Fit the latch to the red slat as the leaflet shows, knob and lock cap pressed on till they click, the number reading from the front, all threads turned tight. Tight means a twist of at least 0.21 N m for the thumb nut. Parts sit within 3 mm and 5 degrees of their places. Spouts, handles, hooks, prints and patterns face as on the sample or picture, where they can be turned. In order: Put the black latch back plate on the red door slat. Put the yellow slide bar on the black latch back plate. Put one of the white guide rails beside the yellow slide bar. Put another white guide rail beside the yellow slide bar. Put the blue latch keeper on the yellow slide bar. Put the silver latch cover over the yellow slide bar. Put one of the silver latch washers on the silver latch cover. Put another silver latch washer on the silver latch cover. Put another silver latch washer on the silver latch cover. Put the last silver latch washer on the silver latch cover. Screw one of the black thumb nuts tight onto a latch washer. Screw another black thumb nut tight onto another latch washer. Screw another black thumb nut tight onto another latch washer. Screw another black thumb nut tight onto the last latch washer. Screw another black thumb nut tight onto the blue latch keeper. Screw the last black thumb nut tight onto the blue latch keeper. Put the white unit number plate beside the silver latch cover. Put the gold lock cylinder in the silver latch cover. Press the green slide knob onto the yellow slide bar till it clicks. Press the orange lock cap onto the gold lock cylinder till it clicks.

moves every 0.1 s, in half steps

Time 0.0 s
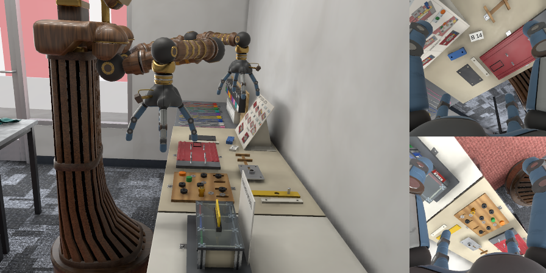C517 R468586530500600500484500599196t500390679i609500679m500609679r391500679e505516626 L547576725500600500515500401195t500610679i610500679m500390679r390500679e475512800

R496498503 L496498503
R496494503 L496494503
R498482502e501488504 L496482501e505490493
R498466502e501472504 L496468501e505474495
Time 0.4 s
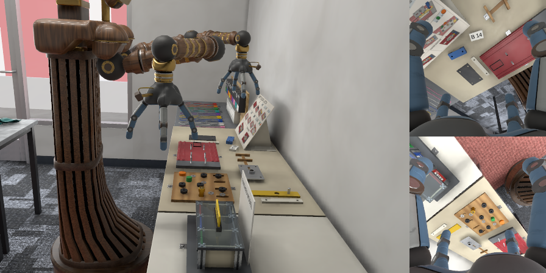C517 R468583530500600500484500599196t500390679i609500679m500609679r391500679e505515626 L547574725500600500516500401195t500610679i610500679m500390679r390500679e475510800

R496454501e501462504 L496454501e503460493
R494450501e501460504 L496450503e503460493
R496450503e501460506 L498450502e505462493
R498454502e501460506 L498454502e505462493
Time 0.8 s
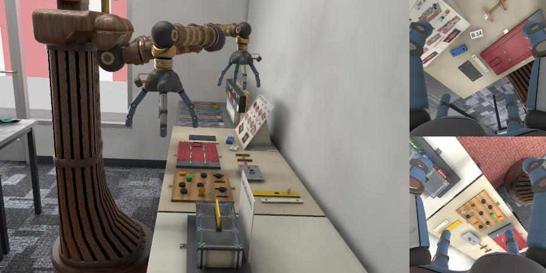C517 R468572530500600500485500599196t500390679i609500679m500609679r391500679e505505626 L547563725500600500515500401195t500610679i610500679m500390679r390500679e475500800

R498458502e501464504 L498458502e503464493
R498460502e501468504 L496460503e503468495
R496462503e503468504 L496462503e505468495
R496458501e501464504 L496458503e505464495
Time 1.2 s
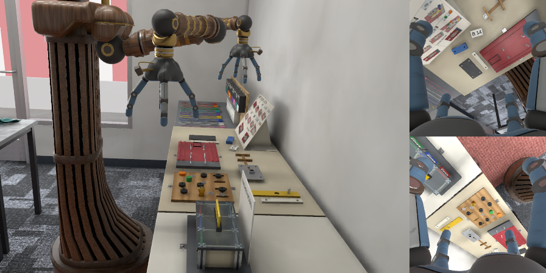C517 R468565530500600500484500599196t500390679i609500679m500609679r391500679e505496626 L547556725500600500515500401195t500610679i610500679m500390679r390500679e475492800

R496458501e501462504 L496458501e505464493
R496462503e501466506 L496464501e505468495
R496474503e503474506 L496476503e505474495
R498488502
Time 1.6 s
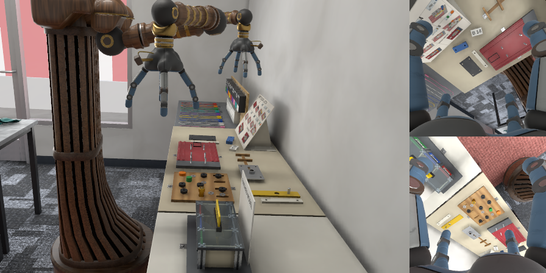C517 R468557530500600500484500599196t500390679i609500679m500609679r391500679e505488626 L547548725500600500516500401195t500610679i610500679m500390679r390500679e475484800

L498498502
hold
hold
hold
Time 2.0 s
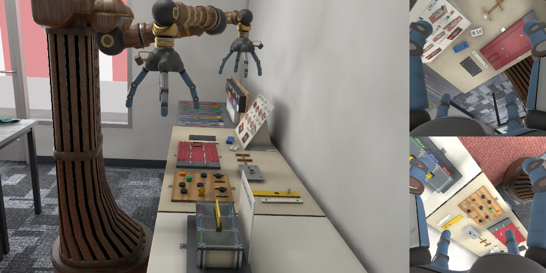C517 R468557530500600500484500599196t500390679i609500679m500609679r391500679e505488626 L548548725500600500515500401195t500610679i610500679m500390679r390500679e475483800

R493498497500504500500t500503500i497500500m500497500r503500500 L486496514500494500500t500497500i496500500m500504500r504500500
R492498491500508500500t500509500i491500500m500491500r509500500 L476498530500486500500t500491500i491500500m500509500r509500500
R490498487500510500500t500512500i488500500m500488500r512500500 L467498548500480500500t500488500i488500500m500512500r512500500
R488498486500514498500t500510500i489500500m500489500r511500500 L459498561500472500500t500490500i489500500m500511500r511500500
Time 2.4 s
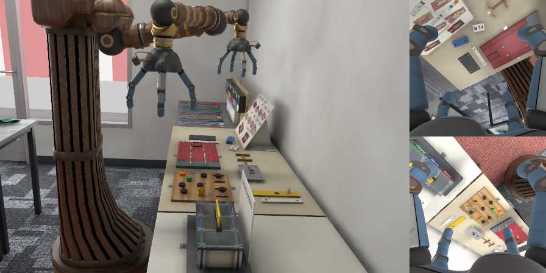C517 R467558527500600501491499600178t500401679i598500679m500598679r402500679e505488623 L543548732500600501527501404178t500599679i599500679m500401679r401500679e471482806

R485502482500518498500t500507500i489500500m500489500r511500500 L448500577500464500500t500493500i489500500m500511500r511500500
R482504479498520500500t500505500i489500500m500489500r511500500 L439504589498458500500t500495500i489500500m500511500r511500500
R478508475498524500500t500505500i489500500m500489500r511500500 L434506596498454500500t500495500i489500500m500511500r511500500
R474512474500526500500t500506500i489500500m500489500r511500500 L431508600500452502500t500494500i489500500m500511500r511500500
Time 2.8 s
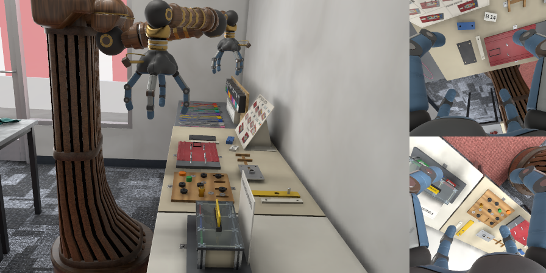C517 R463559522500600500508500600157t500409679i585500679m500585679r415500679e504490617 L530550751501600500557499418157t500591679i585500679m500415679r415500679e458479824

R467518473500528500500t500508500i489500500m500489500r511500500 L429510600500452502500t500492500i489500500m500511500r511500500
R462524476500530500500t500508500i489500500m500489500r511500500 L431512600500452502500t500491500i489500500m500511500r511500500
R458528478498532498500t500509500i489500500m500489500r511500500 L431516600500452502500t500491500i488500500m500512500r512500500
R454532481498532498500t500509500i489500500m500489500r511500500 L431518602500452502500t500491500i488500500m500512500r512500500
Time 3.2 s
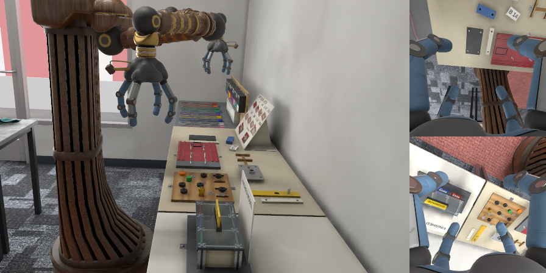C517 R455565516500600500531500595133t500420679i572500679m500572679r428500679e503494608 L515553773501600500583499445132t500580679i571500679m500429679r429500679e438476840

R451534486500530500500t500509500i488500500m500488500r512500500 L431520602500454502500t500491500i488500500m500512500r512500500
R449538488500528500500t500509500i488500500m500488500r512500500 L431522600500454502500t500491500i488500500m500512500r512500500
R450540490498526500500t500509500i488500500m500488500r512500500 L433524598500452500500t500491500i488500500m500512500r512500500
R450540492498524500500t500511500i487500500m500487500r513500500 L433526598500452500500t500489500i488500500m500512500r512500500
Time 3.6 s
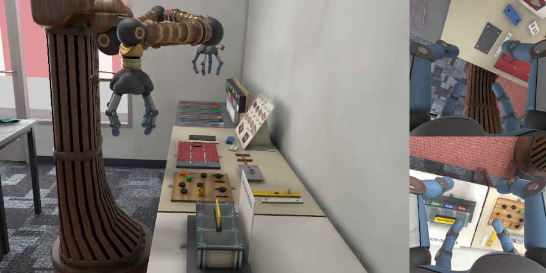C517 R446573514500600500549500587110t500430679i559500679m500559679r441500679e501499600 L502558792501600500597499474109t500570679i559500679m500441679r441500679e416475852

R451542496500524500500t500512500i487500500m500487500r513500500 L433528598500454502500t500488500i487500500m500513500r513500500
R449542496500524500500t500512500i487500500m500487500r513500500 L433530598500454502500t500488500i487500500m500513500r513500500
R451544498498522500500t500513500i488500500m500488500r512500500 L434532596500454500500t500487500i488500500m500512500r512500500
R451544500498520500500t500513499i494500499m500494499r506500499 L434534596500454500500t500487500i494500500m500506500r506500500
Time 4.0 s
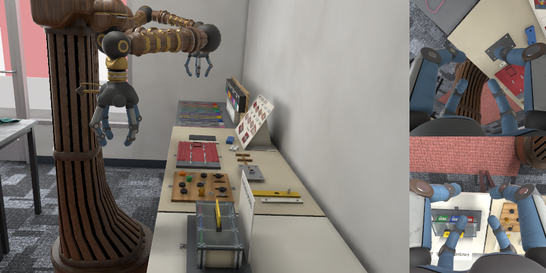C517 R434584513501600500565500576075t500448679i542500679m500542679r458500679e499504592 L486565816501600500599499514075t500552679i542500679m500458679r458500679e394476858

R450544502500520500500t500513499i496500499m500496499r504500499 L434538596500454502500t500487500i496500500m500504500r504500500
R450544502500520500500t500504499i493500498m500493498r507500498e490536473 L434538596502454502500t500496499i493500498m500507498r507500498e423518512
R450546502500518502500t500514495i475500490m500475490r525500490 L434540596502454500500t500485493i475500489m500525489r525500489e424520508
R452544502500518502500t500503500i500500501m500500501r500500501 L436542593500454500500t500496500i501500500m500499500r499500500
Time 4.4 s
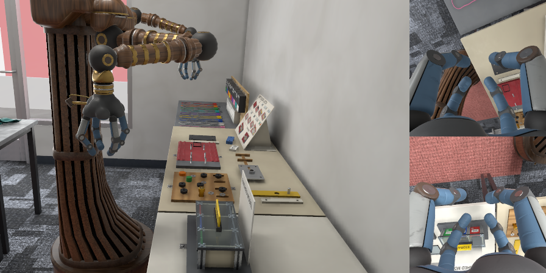C517 R423594513500600500576500565046t500461676i527500674m500527674r473500674e497511585 L472575838500600500588500548045t500538676i527500674m500473674r473500674e374480861

R454544505500518500500i507500503m500507503r493500503 L436544593500454502500t500490497i490500496m500510496r510500496
R454540505498516500500t500498503 L436544593502456502500t500503503i513500505m500487505r487500505
R458538505498514500500t500500501 L438546591502456500500t500503502
R464534504500512500500i502500500m500502500r498500500 L437548589502456500500
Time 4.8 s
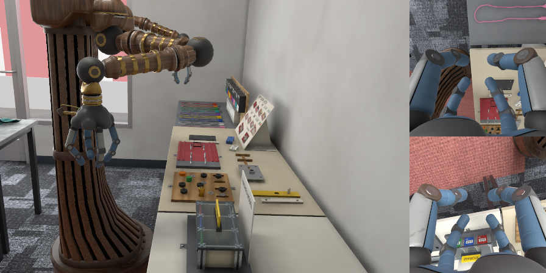C517 R414603514500600500583500556059t500460679i539500679m500539679r461500679e493517579 L458585858500600499566501575056t500539678i537500678m500463678r463500678e359484861

R468530505500510500500 L439548587502458500500
R472524502500508500500 L442546582502460500500
R476522504500508500500 L451540571502466500500
R480518503500506500500 L460534555502474500500
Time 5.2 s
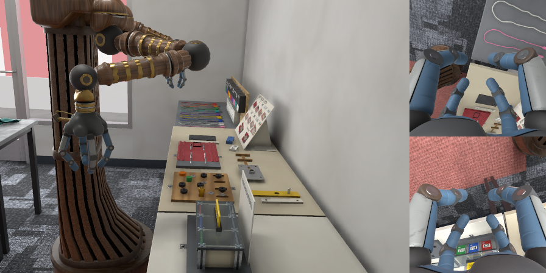C517 R408609515500600500586500550060t500460679i540500679m500540679r460500679e491520575 L446595875500600500542500591059t500540679i539500679m500461679r461500679e350489860

R484514501500504500500 L470524539502480502500
R488510500500504500500 L480514526502486500500
R494506499 L490506512
L496502503500498500500
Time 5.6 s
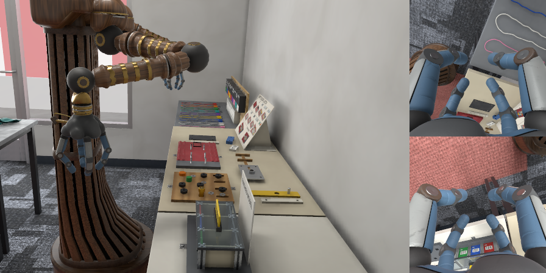C517 R407611515500600500588500548060t500460679i540500679m500540679r460500679e490522574 L443598881500600500534500594059t500540679i539500679m500461679r461500679e347492860

hold
L498498498
hold
hold
R496500499 L496496499
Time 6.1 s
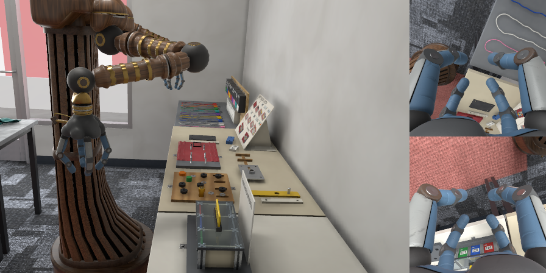C517 R407611515500600500587500548060t500460679i540500679m500540679r460500679e490522574 L443598880500600500534500594059t500540679i539500679m500461679r461500679e347492860

hold
R496500499
L498498498
hold
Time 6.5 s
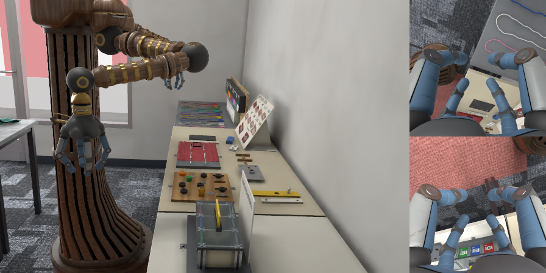C517 R406611515500600500587500548060t500460679i540500679m500540679r460500679e489522573 L443598880500600500534500594059t500540679i539500679m500461679r461500679e347491860

hold
B501497499
B504490498
R499502496 B508479495
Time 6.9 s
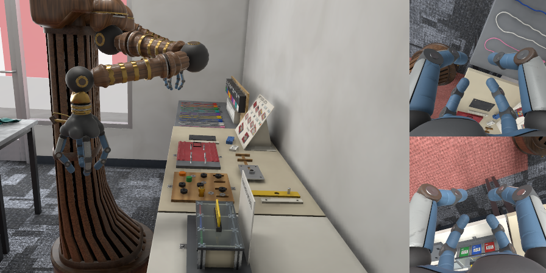C517 R406610514500600500588500548060t500460679i540500679m500540679r460500679e490522571 L444598879500600500534500594059t500540679i539500679m500461679r461500679e348491858

B511467492
B515457490
B518450489
B519444487
